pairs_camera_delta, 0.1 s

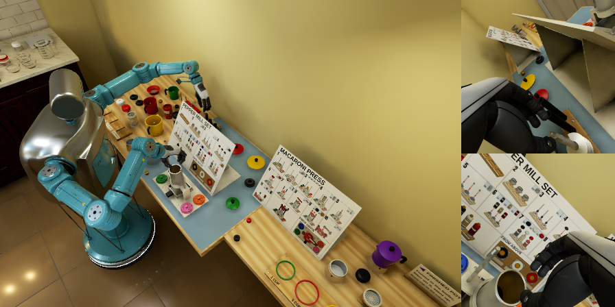R -248 45 1271, 1 67 74, 79 -46 41, 32, tips 16 27 123, 23 74 125, 6 74 124. L -150 -255 1593, 0 67 74, -65 -56 51, 25, tips 15 -27 125, 24 -66 125, 6 -66 125. Base. Camera 1199, 0 -67 -75

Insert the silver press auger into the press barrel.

R: position x=+15 y=+1 z=-47 rotation rx=+0.0 ry=+3.3 rz=+3.7 grip=+2 thumb thumb_x=-1 thumb_y=-10 thumb_z=+1 index index_x=+1 index_y=+3 index_z=+0 middle middle_x=+0 middle_y=+2 middle_z=+1 | L: position x=+0 y=+0 z=+0 grip=-1 thumb thumb_x=+0 thumb_y=+0 thumb_z=+0 index index_x=+0 index_y=-1 index_z=+0 middle middle_x=+0 middle_y=+0 middle_z=+0 | base forward=+0 left=+0 turn_left=+0.0
